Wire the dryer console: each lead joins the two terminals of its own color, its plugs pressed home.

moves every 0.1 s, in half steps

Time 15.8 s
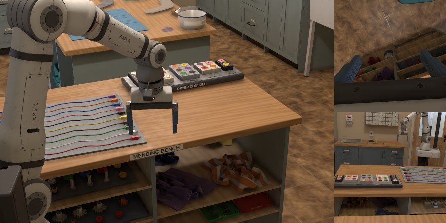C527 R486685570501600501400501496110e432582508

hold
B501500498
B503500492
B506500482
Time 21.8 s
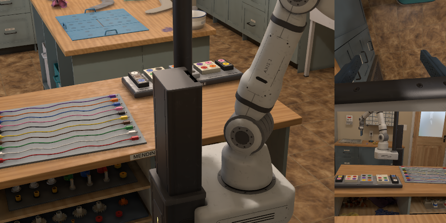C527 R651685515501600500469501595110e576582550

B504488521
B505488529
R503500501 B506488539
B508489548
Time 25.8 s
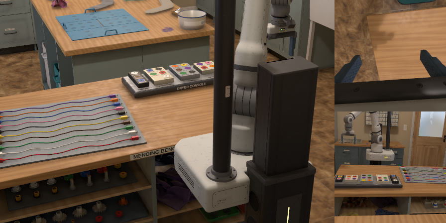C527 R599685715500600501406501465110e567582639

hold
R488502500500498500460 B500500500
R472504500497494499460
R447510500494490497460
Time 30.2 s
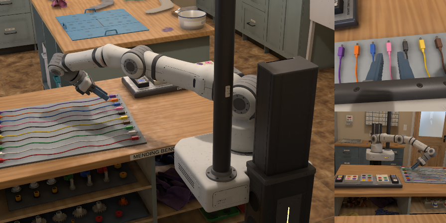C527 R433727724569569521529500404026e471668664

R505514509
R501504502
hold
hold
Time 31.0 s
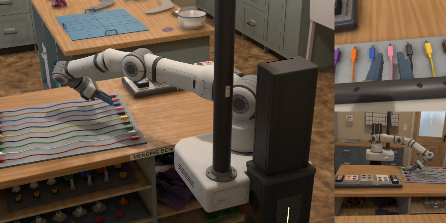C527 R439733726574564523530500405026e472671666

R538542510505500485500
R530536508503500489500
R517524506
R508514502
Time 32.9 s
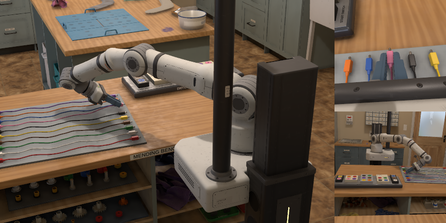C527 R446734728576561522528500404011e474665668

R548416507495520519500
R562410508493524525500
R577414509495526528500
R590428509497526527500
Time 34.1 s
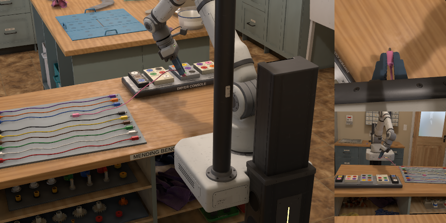C527 R513706734542590493485499401011e525602670

R631490508504514516500
R632490510503514514500
R631492508503516514500
R631492508504516516500
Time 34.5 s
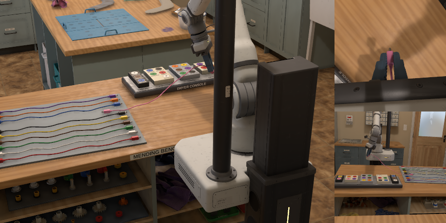C527 R542705736530595491473499404011e543596668

R631490508504514516500
R631490508506514515500
R631490508506516515500
R633492507505516513500
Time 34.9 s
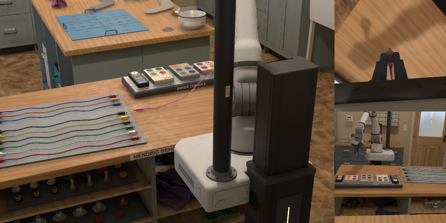C527 R571703738517598493462499407011e559593665

R634492509505516513500
R626492511508516514500
R618494513508516514500
R594494524508516514500
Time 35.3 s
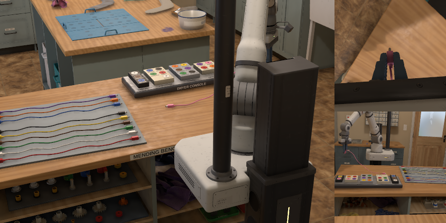C527 R599701740505600496452499413011e573595666

R558498541511516515500
R511500560512518516500
R470504577512520516500
R443506590513520515500
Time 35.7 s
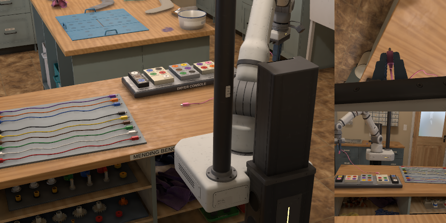C527 R604701753493600504440499420011e579601673

R432506594516520516500
R430506595516520516500
R430506595516520516500
R427508594516520516500
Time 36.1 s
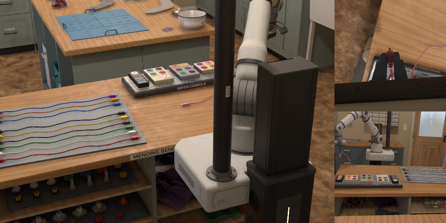C527 R589702773483597517429499430011e576608682

R429506593518520515500
R429506593520522514500
R427508594520522514500
R427508594519520512500
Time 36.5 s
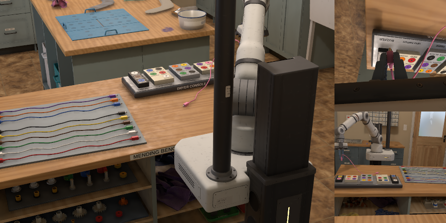C527 R573704794476592532419499442011e571616690

R429508593519520512500
R432506587520520511500
R439504579519518510500
R452504562515514505500
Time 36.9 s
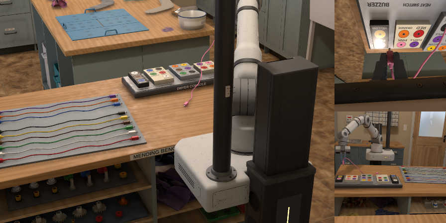C527 R559706813475584547411499454011e565625698

R468504541509508504500
R482500522506504503500
R493498508
hold
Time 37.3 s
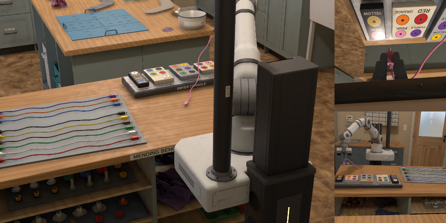C527 R554706819475581553409499457011e563629700

R499500498
hold
hold
hold
R503506510
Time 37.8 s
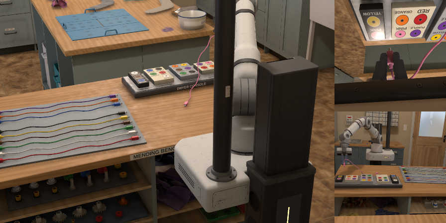C527 R554706819475581553410499457011e563629700

R506516519499500498500
R510530534
R511536544
R513540548
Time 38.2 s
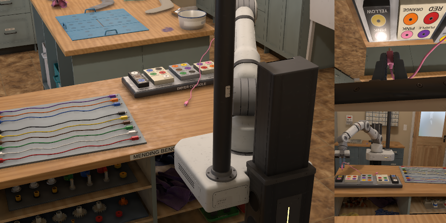C527 R556712825475582552410500457011e564640705

R513540543
R509538527
R503536514
R500526504
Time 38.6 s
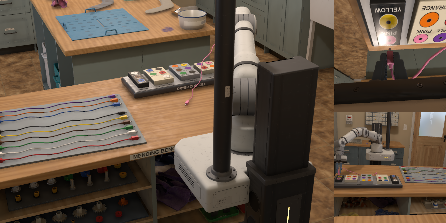C527 R558720832475582552410500457011e565655710

R501516502
R500508500
hold
hold
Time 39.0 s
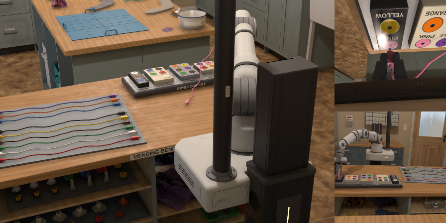C527 R558723832475582552410500457011e565657711

hold
hold
R499504498
R499508498
R500512500
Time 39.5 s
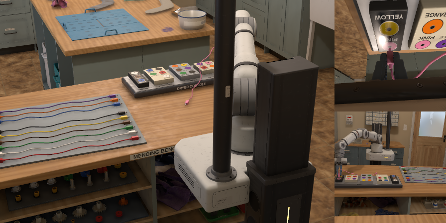C527 R558724832475582552410500457011e565657711

R500514500
R500516500
R500518500
R500522500500502500500
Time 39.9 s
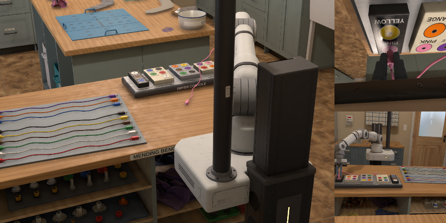C527 R558726832475581553409500458011e565658711

R500526500
R500530500
R500528500
R500530500
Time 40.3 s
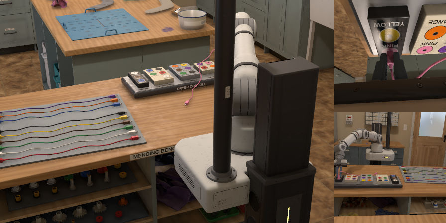C527 R558727832475580554409500458011e565658711

R500528500
R500522500
R500512500
R500504500
R500498500
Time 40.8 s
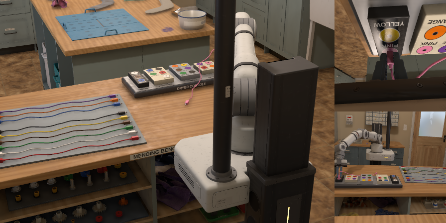C527 R558727832476581553409500458011e565658711

R500496500
hold
hold
R500496500500500500515
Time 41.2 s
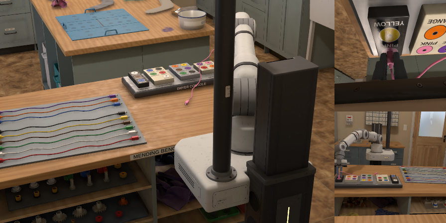C527 R558727832476582553409500458011e565658711

hold
hold
R501500497
hold
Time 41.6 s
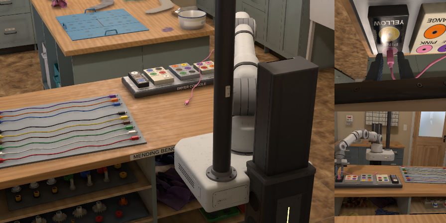C527 R558727832476582553409500458026e565658711

hold
R501496497
R501492495
R504478491500502500500
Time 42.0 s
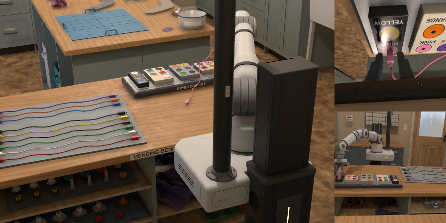C527 R558725832476582553409500458026e565656711

R504462484497502499500
R505442472495504499500
R502428460490506494500
R493426444482510492500
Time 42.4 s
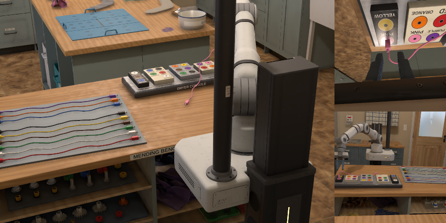C527 R559712825480585549408500462026e564643707

R481436430472514491500
R466454416463518487500
R450472404455522486500
R439488397451526487500
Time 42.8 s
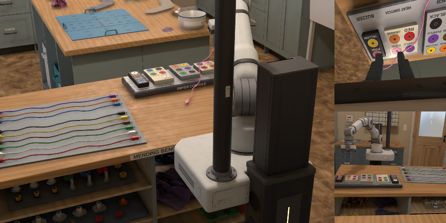C527 R550703806493597525403499476026e557629700

R435498394446528487500
R432500393444528490500
R431500392444528495500
R432504393445528497500
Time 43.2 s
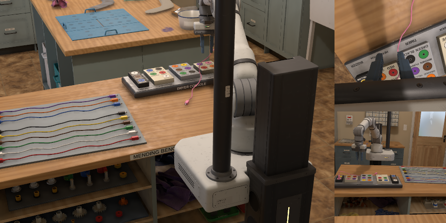C527 R535703783500599486400500497026e547629700

R434512400444526499500
R440526410445526504500
R450544425448526506500
R463562438451524507500
